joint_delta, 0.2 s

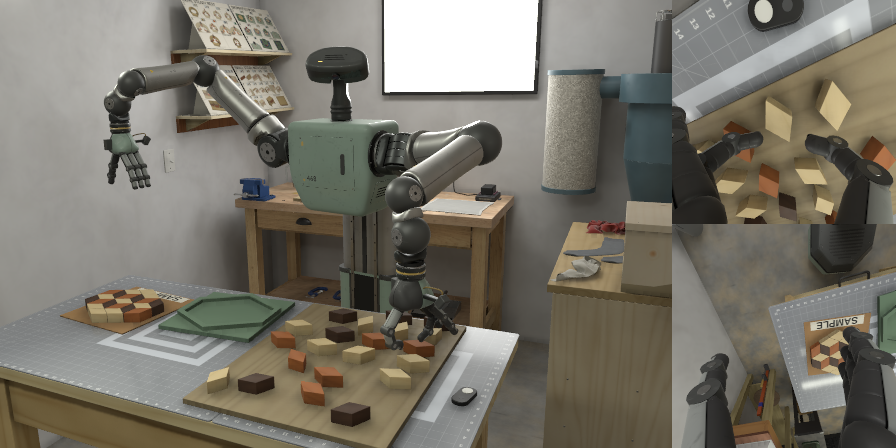R joints -10 137 2 93 -74 45 15, 445 -532 1274, 0 0 -100, 0 100 0, 126, tips 0 -75 145, 23 74 147, 0 74 147, -23 74 147. L joints 116 60 -133 82 -71 15 -89, 536 504 1030, 0 1 -100, 95 -32 0, 43, tips 0 31 129, 23 -103 129, 0 -29 131, -23 -102 129. Torso joints 836. Base. Camera 1565 1071 1570, -79 -57 -23, -58 81 -2

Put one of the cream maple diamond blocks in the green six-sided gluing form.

L487508501509512490510500t500500500i500500500m500499500r500499500 B500500500
